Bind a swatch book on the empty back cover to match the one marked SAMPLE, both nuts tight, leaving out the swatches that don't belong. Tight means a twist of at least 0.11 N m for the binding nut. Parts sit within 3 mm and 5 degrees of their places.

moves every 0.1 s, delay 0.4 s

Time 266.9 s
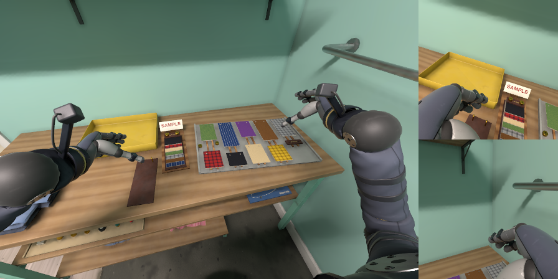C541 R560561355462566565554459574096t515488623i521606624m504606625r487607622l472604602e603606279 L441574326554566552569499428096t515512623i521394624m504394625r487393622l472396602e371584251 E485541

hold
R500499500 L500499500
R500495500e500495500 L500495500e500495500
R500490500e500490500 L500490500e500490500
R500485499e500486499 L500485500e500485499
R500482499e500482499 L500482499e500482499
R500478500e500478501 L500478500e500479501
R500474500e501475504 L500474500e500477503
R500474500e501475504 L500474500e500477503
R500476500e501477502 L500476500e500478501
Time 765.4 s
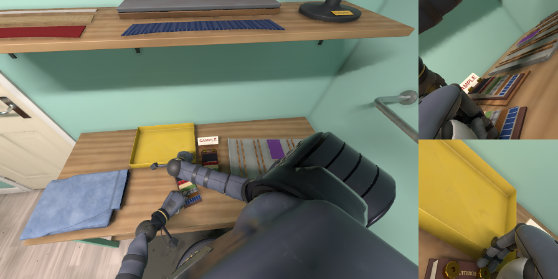C552 R463685352507600505501495600012t515532625i524558625m506560625r490540559l479539553e534628295 L469689308528586542451550429000t521456580i517452624m506456574r490460566l478462560e437630200 E458552

R500500483 L502500502
R500500484t502512496i498493497m500492497r499501499l500501499 L501500502
R500500488 L501500503
R500500492 L501500503
R500500495 L500502502
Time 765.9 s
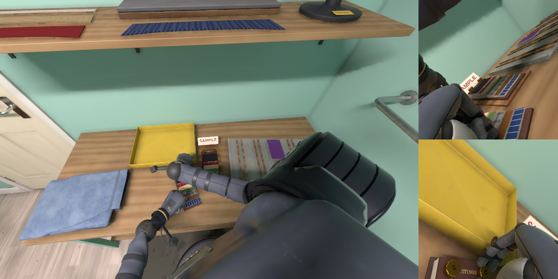C552 R463685348507600505501495600012t515534624i524559626m506562625r490541557l478541552e535628293 L469689309528586542451550429000t521456580i517452624m506456574r490460566l478462560e437630200 E458552

L500504500
L500504500
hold
hold
hold
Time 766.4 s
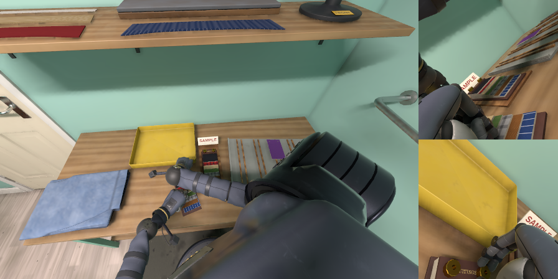C552 R463685343507600505501495600012t516533624i524559625m506561625r490542556l478542551e536629290 L469689310528586542451550429000t521456580i517452624m506456574r490460566l478462560e437630201 E458552

L500501499
L500504499
L500506499
Rt500506498i500498499m500495498r500501499 L500506500
Rt500507498i499496499 L500507500
Rt500508498i499495499m499493498r500501500 L500508500
Rt500510497i499494498m499492497
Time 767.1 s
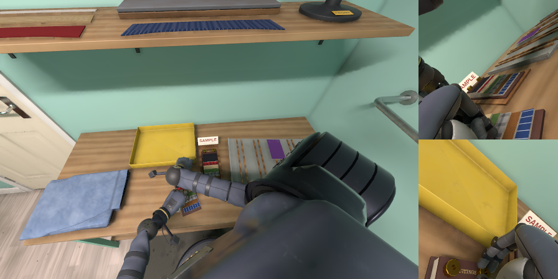C552 R463685343507600505501495600007t516536623i523556624m506560625r490542556l478542551e536629290 L469691310528586542451551429000t521456580i517452625m506456574r490460566l478462560e438630202 E458552

Ri499493498
L500509500
Ri498493498
hold
hold
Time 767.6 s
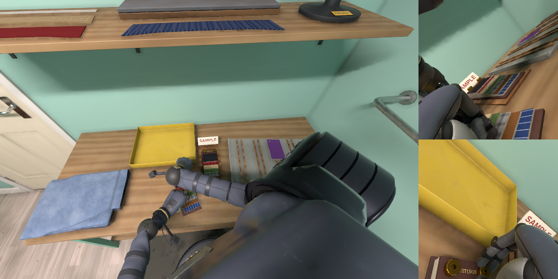C552 R463685343507600505501495600010t516535624i524558625m506561626r490543556l478542551e536629290 L469691310529586543451551430000t521456580i517452625m506456574r490460566l478462560e439630203 E458552

R500501501500508499500t500513496i498491497m500491496e493499505
R500501501500514499500t501517494i497489496m500489495e487498508
R500501501500511500500m500488495
R501501501t502518493m500488494
hold
Li500501500
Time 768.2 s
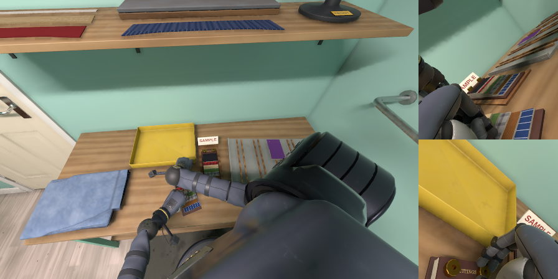C552 R463685343507600505505494600010t516535624i525558626m506562626r490543556l478542551e535629291 L469691311529586543451552430000t521456580i517452625m506456574r490460566l478462560e439630203 E458552

R501501501499502499500
R501501501499508499500e492499505
R501501501500514500500e488498508
R501501501500511500500
hold
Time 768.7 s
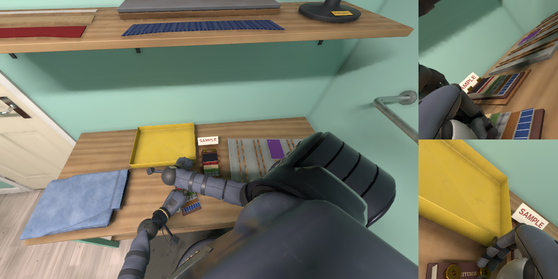C552 R463685344507600505514494599010t515535624i524558625m506562626r490543556l478542551e533629292 L469691310529586543451552430000t521456580i517452625m506456574r490460566l478462560e439630203 E458552

hold
R501501501500508500500
R501501501500514500500 Li500499500
R501501501500511499500
R501501501499505499500t503517494
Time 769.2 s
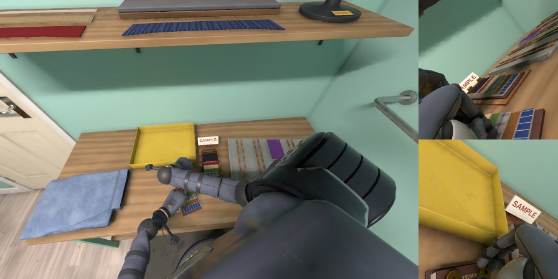C552 R463685344508600503528494596010t515535624i524558625m506562626r490543556l478542551e529628294 L470691310529586543451552430000t521456580i517453624m506456574r490460566l478462560e439630203 E458552

hold
L500508499
R501501500500502500500
R501501500500508500500
R501501501500514500500
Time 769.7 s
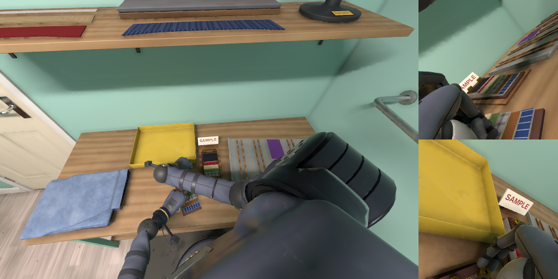C552 R463685344509600502541494591010t515535624i524558625m506562626r490543556l478542551e524628293 L470691311529586543451552430000t521456580i517453624m506456574r490460566l478462560e439630203 E458552

R501501500500511499500
R501501500
hold
hold
R501501501499508500500 Li499498501
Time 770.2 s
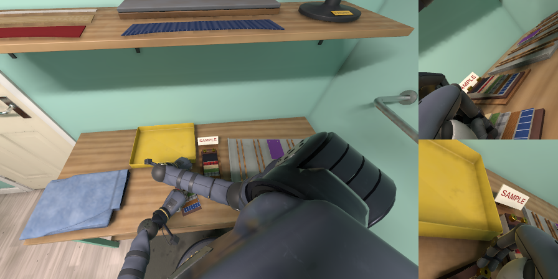C552 R463685344508600501550495586010t515535624i524558625m506562626r490543556l478542551e521628292 L469691310529586543451551430000t521456580i517453624m506456574r490460566l478462560e439630203 E458552

R501501501499514500500
R500501501500511500500 Li499497501
R500501500500505500500
R501501500
Rt504517494i498489496
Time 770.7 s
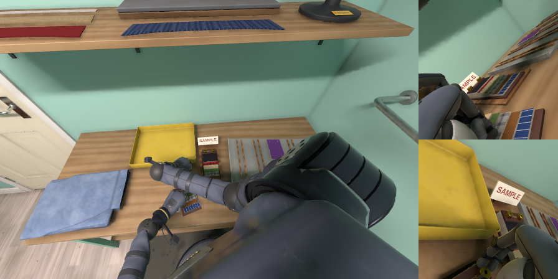C552 R462685344509600501557494582010t515535624i524558625m506562625r490543556l478542551e518627292 L469691310529586543451551430000t521456580i517453624m506456574r490460566l478462560e439630203 E458552

R500501501500500500500
hold
Li499500500
Li500501500
Rt504515495i497491497m500490496
Rt502506498i499496498m500496498
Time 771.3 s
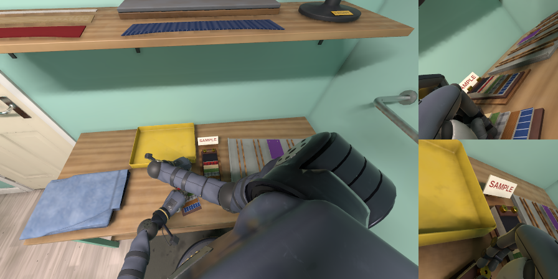C552 R462685344508600500565494576010t515535624i525557625m506562626r490543556l478542551e515627291 L469691310529586543451551430000t521456580i517451625m506456574r490460566l478462560e439630203 E458552

Rt500499500i500501500m500501500
Rt500498500i500502500m500502500 Li500501499
Rt500497500i500503500m500503500 Li500502499
Rt500496500i500504500m500503500 Li500501500
Rt500494500i500509500m500506500r500498503l500499503 Li499498501
R500500501i499508500m500503500r500497506l501499504 Li500503499
Rt500495501i499505500r500497507l501499504 Li501504499
Ri499501500r500499506l501499505 Li501503499
Rt500499500r500501503l500500503
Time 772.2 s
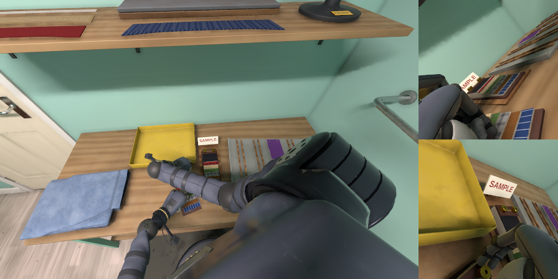C552 R462685344508600500565494576017t515531624i525561625m506566626r490543556l478542551e515627291 L469691310529586543451551430000t521456580i517450625m506456574r490460566l478462560e439630203 E458552

Rr500501502l501499504 Li500503499
Rr500500501
Li500499500
hold
hold
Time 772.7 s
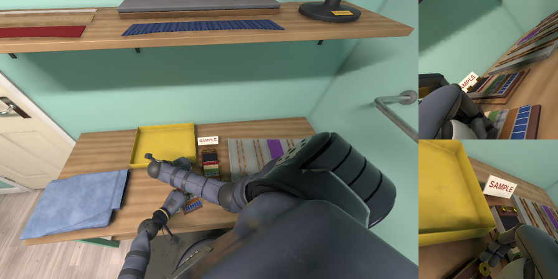C552 R462685344508600500565494576028t515525625i524568625m506569626r490540565l478540557e515627291 L469691310529586543451551429000t521456580i517452625m506456575r490460566l478462560e439630203 E458552

R501500502500494500500 Li499500500
R502499502500488500500 Li499498501
R502499502500484500500
R501500504500483501500 Li500499500
R500501503500482501500
R500501502500483500500 Li500501500
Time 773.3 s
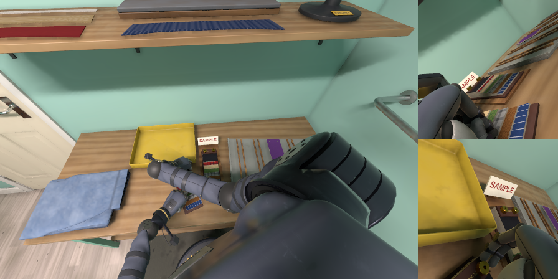C552 R463685344508600500562494578028t515526624i524569625m506569626r490540566l479539560e516627291 L470691310529586543451552430000t521456580i517453624m506456575r490460566l478462560e439630203 E458552

R501501501500483500500
R500501501499483500500 Li499498501
R500501501499483500500 Li500501500
R500501502500483501500e521497510
R501501501500483501500
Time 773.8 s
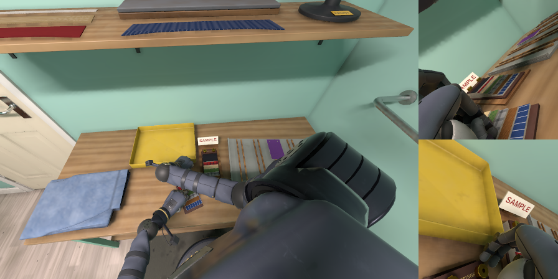C552 R463684345508600503536494593028t515526624i524568625m506569626r490540566l479539560e526628293 L469691310529586543451552430000t521456580i517452624m506456574r490460566l478462560e439630203 E458552

R501501501500483500500
R500501501500483500500
R500501501499483500500
R500500501499483500500
R500500501500483500500t500502500i500497500m500497499
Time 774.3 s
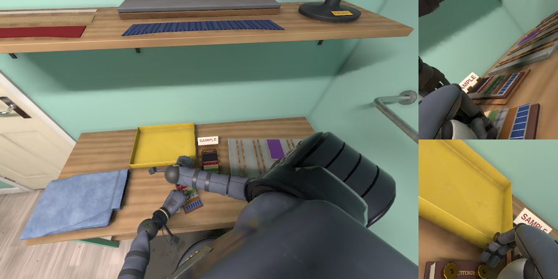C552 R463684345506600505505494600028t515526624i524568625m506569626r490540566l479539560e537627297 L469691310529586543451551430000t521456580i517452625m506456574r490460566l478462560e439630203 E458552

R501501501500483501500t500503500i500498500
R501501502499483501500t500501500m500498500
R500501502499483500500t500502500i500498500m500499500
R500501502500483500500t500500501i500499500
R500502502500489500500t500501500
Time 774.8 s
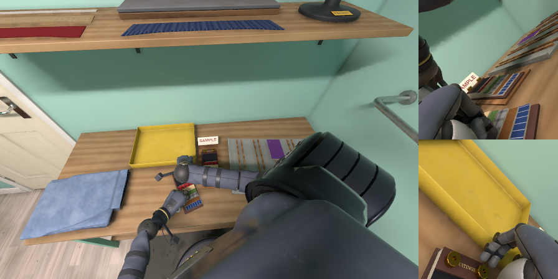C552 R463684345505600507473495596027t515526624i524568625m506568626r490540566l479539560e546625301 L469691310529586543451552430000t521456580i517452625m506456574r490460566l478462560e439630203 E458552

R500503501t500499500
R499504501499499500500
R500503501
Li500502499
Rt500503500i500497500m500498500
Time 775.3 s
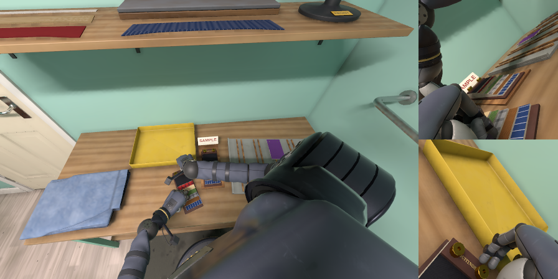C552 R464685345503600508447495585023t515528625i524565625m506566625r490540566l479539560e554621307 L469691310529586543451552430000t521456580i517452625m506456574r490460566l478462560e439630203 E458552

Rt500506500i500495500m500496500
Ri500495500m500496500 Li500501500
Rt500505500i500499500m500495500 Li500499500
Rt500505500m500495500 Li500502500
Rm501498500
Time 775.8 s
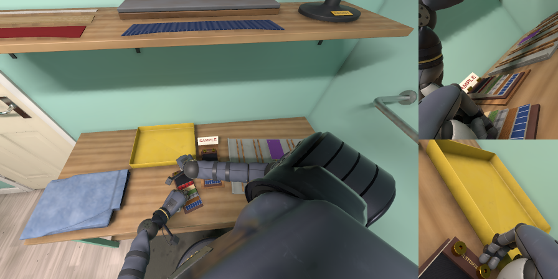C552 R464685345502600507446495584023t515528624i524565625m506565625r490540566l479539560e554621307 L469691310529586543451552430000t521456580i517452625m506456574r490460566l478462560e439630203 E458552

Rt500504499i499495499m500498499l500500499
Rt500508497i499492498m500495497r500500497l500500497
Rl501500497
Rt501508497r500500497
Rt501508497i499494498m500493497r500500497l501501498 Li500501500
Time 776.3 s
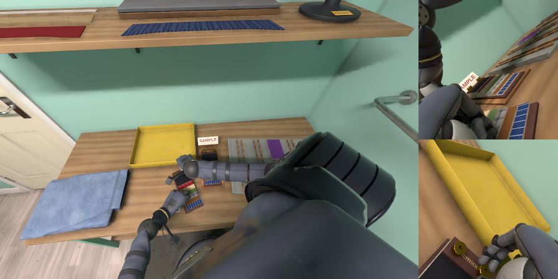C552 R464685345502600507447495584012t515535625i524563626m506561626r490540566l479539560e554621307 L469691310529586543451551430000t521456580i517451625m506456574r490460566l478462560e439630203 E458552

Ri499495499m500494498l500500498
Rr500500497l500500498 Li500502499
Rt500511496i498493498m500492497r500500497l500500498 Li501503499
R499501500500506500500t501515495i498491497m500490496l500501498e496502498
R499501501500513500500t501516494m500489495r500501498l500501498 Li500502499
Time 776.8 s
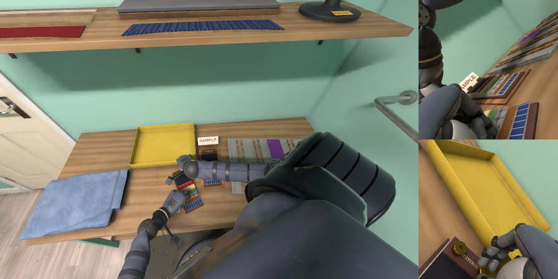C552 R464685345502600507447495584008t516537623i524559625m506561625r490540562l479539556e554621307 L469691310529586543451552430000t521456580i517451625m506456574r490460566l478462560e439630203 E458552

R499501501500512500500r500501498l500501498 Li500504499
Rt502515494i498492497m500490495 Li500503499
Rt503516494m500489495r500501499l500501499 Li500502499
Rt503512496i498494497m500491496l500501499 Li501505498
Rt503512496r499501499
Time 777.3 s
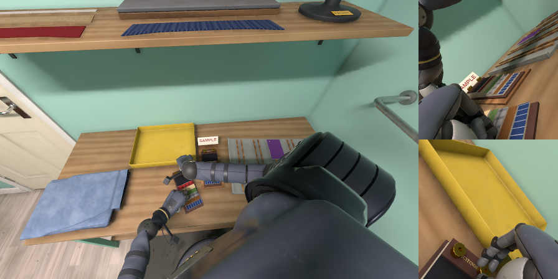C552 R463685345503600507454495589007t515538623i524558625m506562626r490540558l479540553e552622306 L469691310529586543451552430000t521456580i517451625m506456574r490460566l478462560e439630203 E458552

R500501501500507500500t503514495i498492497m500490496r499502499 Li501506498
R500501501500514500500t504517494i498491497m500489495
R500501501500512500500t504519493i498490497m499488495 Li501507498
Li501506498
Li501505498
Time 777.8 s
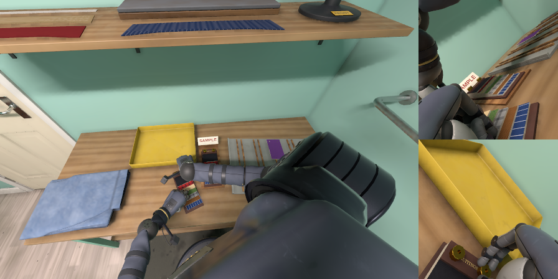C552 R463685345503600507459495591010t514536624i524560625m506563626r490542556l478542551e550623305 L469691310529586543451552430000t521456580i517451625m506456574r490460566l478462560e439630203 E458552

Rt505518493
hold
R500501501500507500500 Li501504498
R500501501500514500500
R500501501500512500500
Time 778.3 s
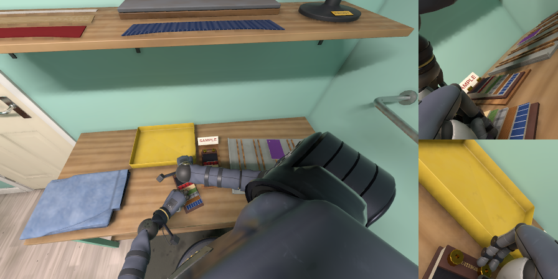C552 R463685345504600507472495596010t514536624i525559625m505563626r490543556l478542551e547625302 L470691311529586543451552430000t521456580i517452624m506456574r490460566l478462560e439630203 E458552

hold
hold
R500500501500508500500 Li500504499
R500501501500516500500
R499501501500519499500 Li500502499
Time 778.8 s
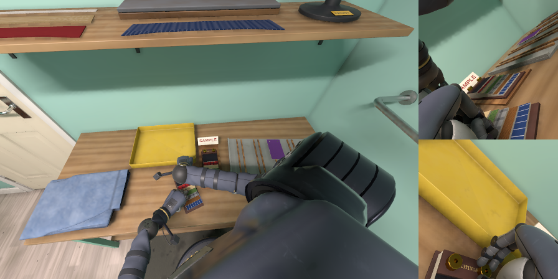C552 R463685345504600506484495599010t515536624i525559625m505563626r490543556l478542551e543626299 L470691311529586543451552430000t521456580i518453624m506456574r490460566l478462560e439630203 E458552

R499501501500518499500t501516494e479503495 Li500502499
R500501501499511500500t500515494
R501501501499504500500m501488494 Li500505499
Rt499515494
hold
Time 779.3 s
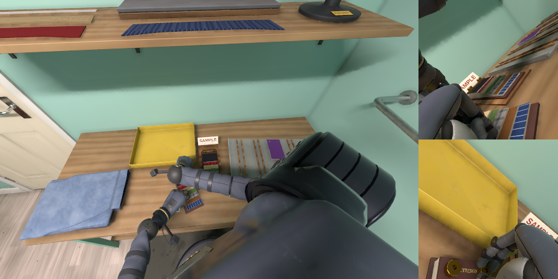C552 R463685345506600506503494600006t517539623i524557625m505562626r489543556l478542551e537628296 L470691311529586543451552430000t521456580i517452625m506456574r490460566l478462560e439630203 E458552

R500500501500500500500 Li500503499
hold
hold
Ri498494498m499485494 Li500503499
Rt499514495i498495498m499487495
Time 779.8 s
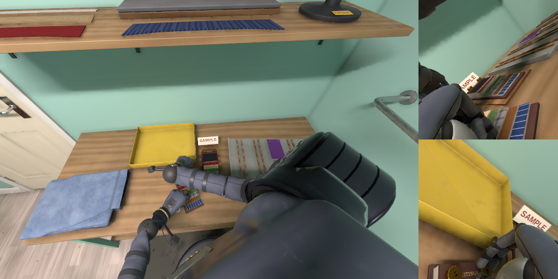C552 R463685345506600504513495599008t517538623i524557625m506564626r489543556l478542551e534628295 L470691310529586543451552430000t521456580i517452624m506456574r490460566l478462560e439630203 E458552

Rt500506498i499498499m500495498
Rt500499500i500501500m501500500
Rt500498500i500502500m501502500
Rt500497500i500503500m500503500 Li500504499
Rt500496500i500504500m500504500
Rt499492500i500508500m500505499r500498504l500499503
Rt499492501i500509500m500501499r500499503
Ri499506500m500499499r500498507l500498506
R499501501i499502500r500500504
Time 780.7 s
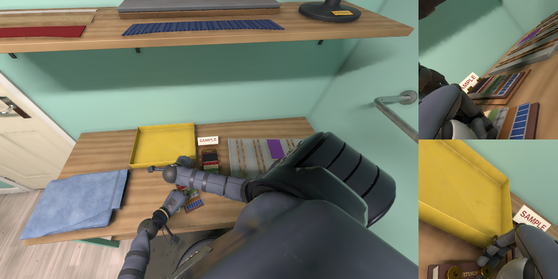C552 R463685346506600505514495599015t516534624i525561625m506567626r489543556l478542551e534628295 L470691311529586543451552430000t521456580i517452625m506456574r490460566l478462560e439630203 E458552

Ri499499500r500500504l500500503
Ri500499500m500499500r500500502l501500502
Rr500500502
Li501505498
Rr500499501l500500501
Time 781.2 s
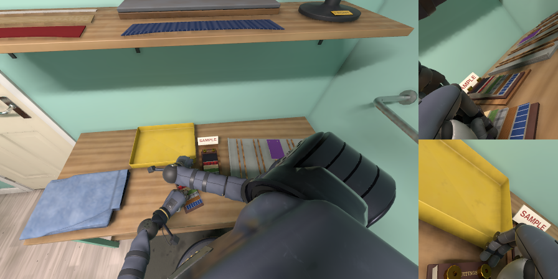C552 R463685346506600505513495599028t515526625i524569625m506569625r490541562l478540557e534628295 L469691311529586543451552430000t521456580i517452625m506456574r490460566l478462560e439630203 E458552

Rt500502500i500498500m500498500r500499502
R501499501500496500500t500504499i500499500r500499501 Li501506498
R502498501500492500500t500502500
R503499502500490500500t500503499i500499500m500499499
R502500502500490500500t500499500m500499500 Li501505498
R501502502500493500500
Ri500499500
R500502501 Li500504498
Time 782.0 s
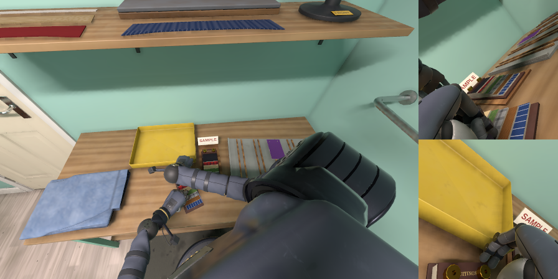C552 R463684346506600505508494600024t515528624i524567625m506567625r490540566l478540559e536628296 L470691311529586543451552430000t521456580i517452625m506456574r490460566l478462560e439630203 E458552

Rt500501500i500498500m500497500
Rt500504500i500496500m500495500
Ri500496500m500495500
Rt500504500i500496500m500495500
Rt500503500i500496500m500497500
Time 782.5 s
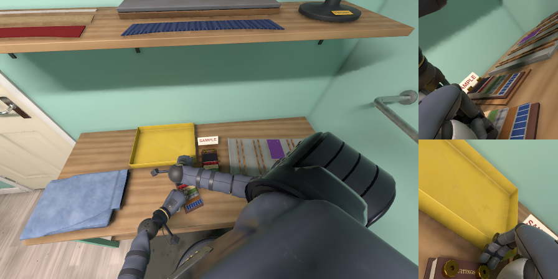C552 R463685346505600506498494600023t515528624i524566625m506566625r490540566l478540559e539627297 L470691311529586543451552430000t521456580i517453624m506456574r490460566l478462560e439630203 E458552

Rt500499500i500499500m500499499
R499501500t500504499i499498499m500497498
Rt501509497i499497498m500495497r500500497l501500498
Rt501512496i499495498m500493497
Rr500500497l501500497
Ri499495499r500500497 Li500503499
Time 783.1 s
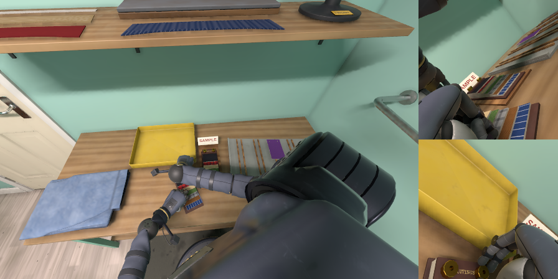C552 R464685346505600506498494600015t515531624i524561626m506561626r490540566l478540559e539627297 L470691311529586543451551430000t521456580i517454624m506456574r490460566l478462560e439630203 E458552

Rl501500498
Rr500500497l500500498 Li500502499
Rt501511497i499494498m499493497l500500498 Li500501500
R499500500499506499500t502518494i499490497m499489496r500501497l500500498
R499500500500513499500t502521492i498489496m499488495l500501498
R499500500500512500500r500501498l500501498 Li500501500
Ri498489496r500501498
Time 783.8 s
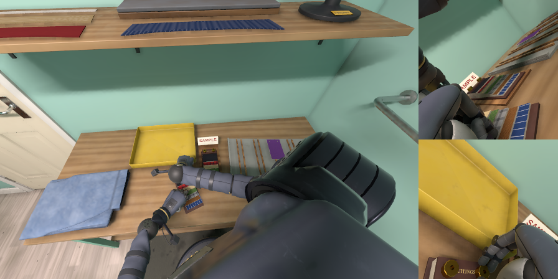C552 R463685346505600506498494600012t515533623i523561625m507560625r490540561l479540555e539627297 L469691311529586543451551430000t521456580i517453624m506456574r490460566l478462560e439630203 E458552

Rl500501499
Rt505520493r500501499l500501499
R499500500500501500500
R499500501500507500500
R499500501500513500500 Li500503499
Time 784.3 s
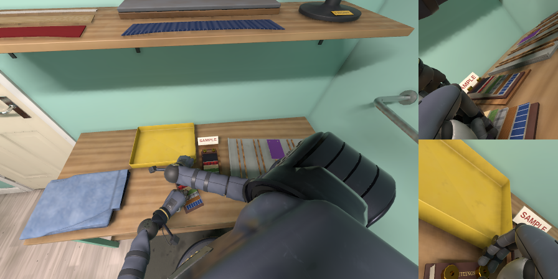C552 R464685346506600505511495599011t514534623i524560625m506560625r490541557l478541552e535628295 L470691310529586543451552430000t521456580i517451625m506456574r490460566l478462560e439630203 E458552

R499500500500512500500
hold
hold
R499500501500508500500
R499500501500514500500
